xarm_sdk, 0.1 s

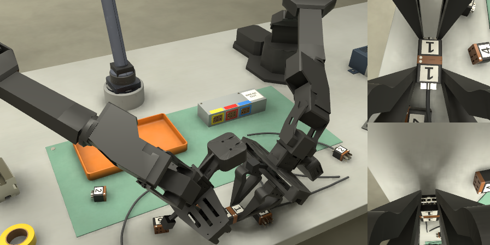R 471 -32 34, -3 54 -84, -100 -2 2, 15. L 471 18 33, -2 -60 -80, -100 2 1, 24. Camera 853 -314 577, -70 40 -59, 49 87 0
right.set_servo_cartesian([471.1, -32.1, 34.4, 178.3, 33.0, -89.8])
right.set_gripper_position(192)
left.set_servo_cartesian([471.3, 18.3, 33.0, 179.4, -36.7, -90.9])
left.set_gripper_position(308)

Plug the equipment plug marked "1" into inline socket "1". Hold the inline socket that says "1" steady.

right.set_servo_cartesian([469.2, -30.1, 34.8, 178.2, 33.2, -89.7])
right.set_gripper_position(134)
left.set_servo_cartesian([469.1, 15.8, 33.7, 179.3, -37.0, -91.0])
left.set_gripper_position(668)
